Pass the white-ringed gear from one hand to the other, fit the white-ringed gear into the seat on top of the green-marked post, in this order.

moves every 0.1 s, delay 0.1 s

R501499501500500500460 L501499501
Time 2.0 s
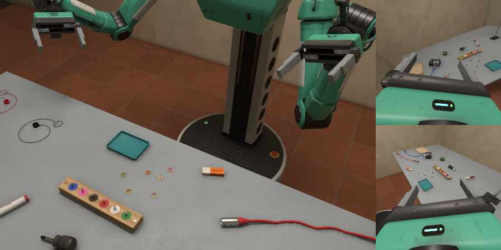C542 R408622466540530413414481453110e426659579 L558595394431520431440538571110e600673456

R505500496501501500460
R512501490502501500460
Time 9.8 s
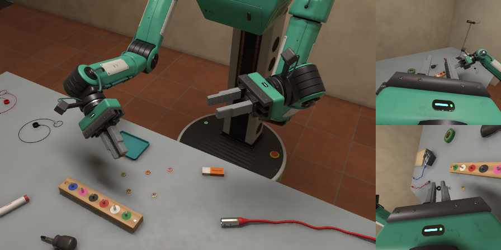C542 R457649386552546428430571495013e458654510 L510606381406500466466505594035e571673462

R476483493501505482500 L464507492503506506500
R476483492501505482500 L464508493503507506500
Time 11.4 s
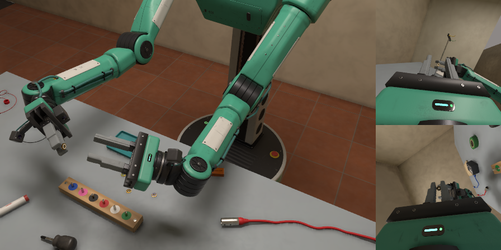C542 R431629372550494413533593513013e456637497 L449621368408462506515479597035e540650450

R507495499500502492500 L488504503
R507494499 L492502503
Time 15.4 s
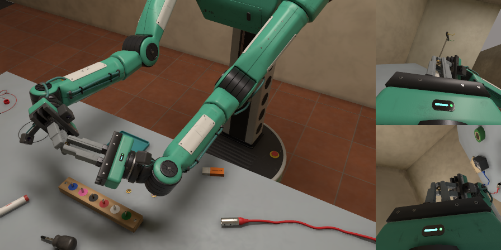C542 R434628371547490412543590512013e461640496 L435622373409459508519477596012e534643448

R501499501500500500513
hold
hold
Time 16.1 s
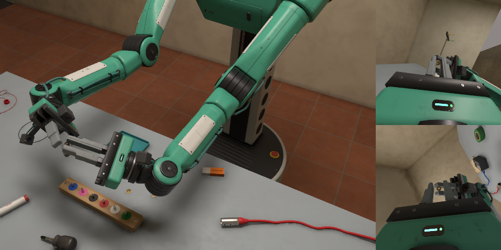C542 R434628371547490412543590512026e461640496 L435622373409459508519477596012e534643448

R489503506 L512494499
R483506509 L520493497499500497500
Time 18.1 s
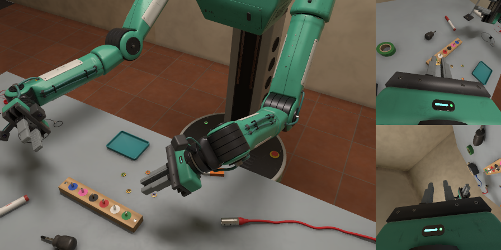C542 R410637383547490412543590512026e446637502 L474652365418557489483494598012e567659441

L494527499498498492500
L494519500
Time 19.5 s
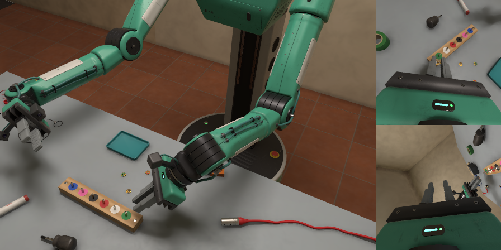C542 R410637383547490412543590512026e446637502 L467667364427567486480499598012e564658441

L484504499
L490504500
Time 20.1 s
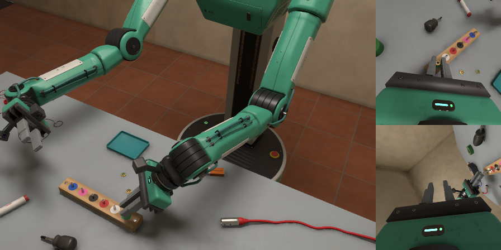C542 R410637383547490412543590512026e446637502 L460670363427567485479500598012e558655441

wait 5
L500499502
L499500502
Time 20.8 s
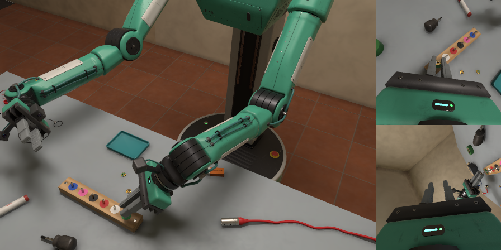C542 R410637383547490412543590512026e446637502 L460670363427567485479500598012e558655441

L499501502
L500501501
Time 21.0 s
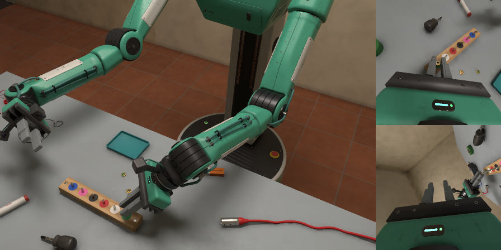C542 R410637383547490412543590512026e446637502 L459670363427567485479500598012e558655441

L501502501
L501503501
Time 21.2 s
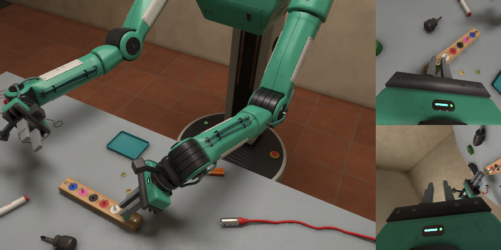C542 R410637383547490412543590512026e446637502 L459670363427567485479500598012e558655441

L501503501
L501503501
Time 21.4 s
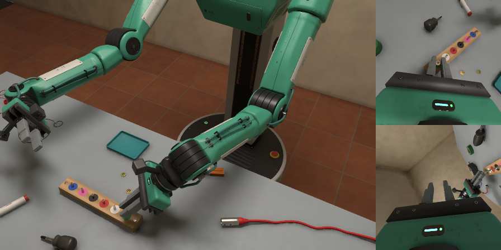C542 R410637383547490412543590512026e446637502 L459671363427566484479500598012e558656441

hold
hold
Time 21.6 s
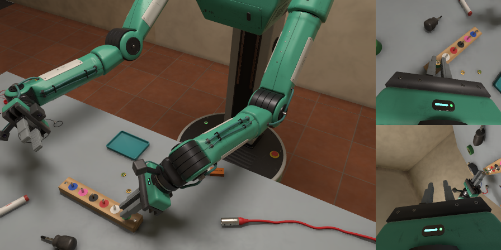C542 R410637383547490412543590512026e446637502 L459671363427566484479500598012e558656442

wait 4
L501500501500500499513
hold
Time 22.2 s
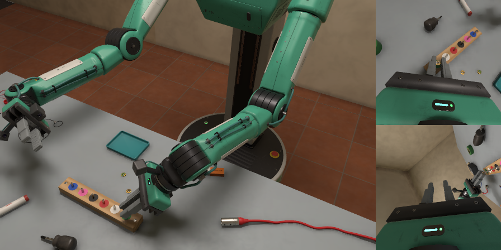C542 R410637383547490412543590512026e446637502 L459671363427566484479500598012e558656442

hold
hold
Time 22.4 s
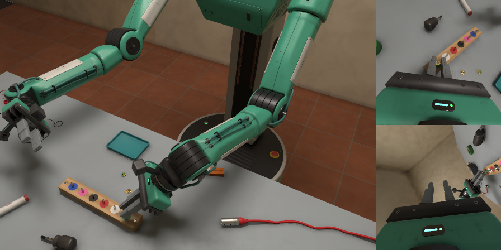C542 R410637383547490412543590512026e446637502 L459671363427567484479500598012e558656441

hold
hold
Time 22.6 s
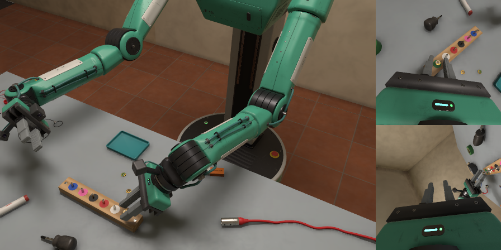C542 R410637383547490412543590512026e446637502 L459672363427567484479500598025e558656441

L501498501
L501492501
L503486502
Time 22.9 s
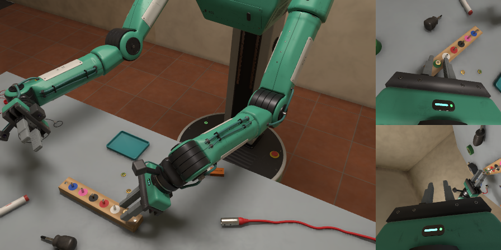C542 R410637383547490412543590512026e446637502 L460672363427567484479500598025e558656441

L509476503
L517468504
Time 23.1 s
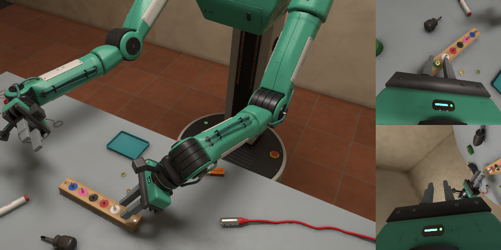C542 R410637383547490412543590512026e446637502 L460669363427567484479500598025e558655441

L526464505e514501493
L530465507
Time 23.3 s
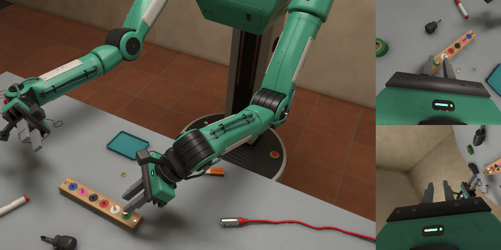C542 R410637383547490412543590512026e446637502 L463663364427567484479500598025e560656441

L527472507
L520480506
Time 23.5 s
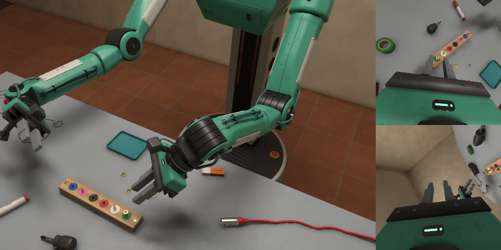C542 R410637383547490412543590512026e446637502 L470655365427567484479501598025e564657440

L511490503
hold
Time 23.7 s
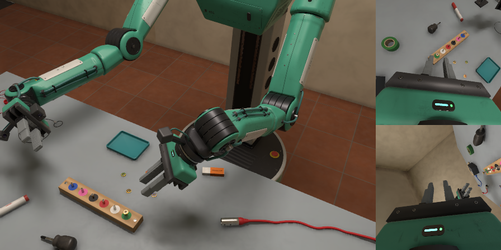C542 R410637383547490412543590512026e446637502 L474651367427567484479501598025e567658439

hold
hold
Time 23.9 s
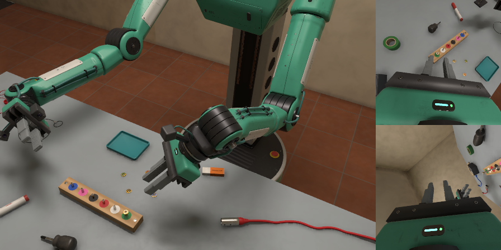C542 R410637383547490412543590512026e446637502 L475650367427567484479500598025e567658439

hold
hold
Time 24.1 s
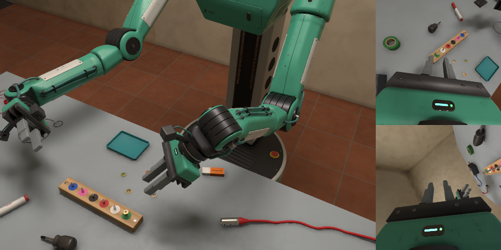C542 R410637383547490412543590512026e446637502 L475650367427567484479500598025e567658439

hold
hold
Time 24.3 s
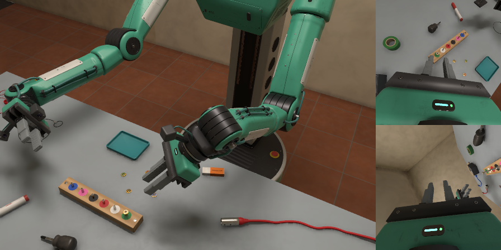C542 R410637383547490412543590512026e446637502 L475650367427567484479500598025e567658439

hold
hold
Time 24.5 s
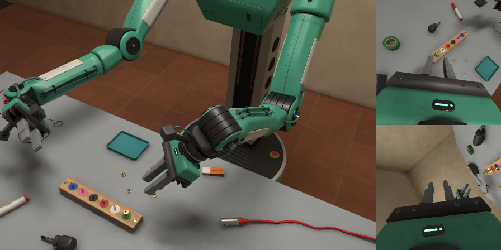C542 R410637383547490412543590512026e446637502 L475650367427567484479500598025e567658439

hold
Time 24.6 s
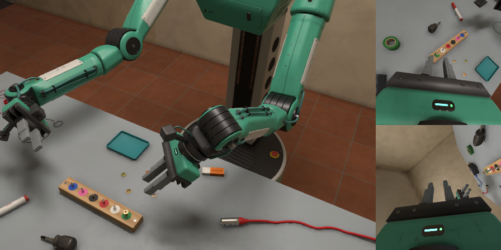C542 R410637383547490412543590512026e446637502 L475650367427567484479500598025e567658439

hold
L501499501
done
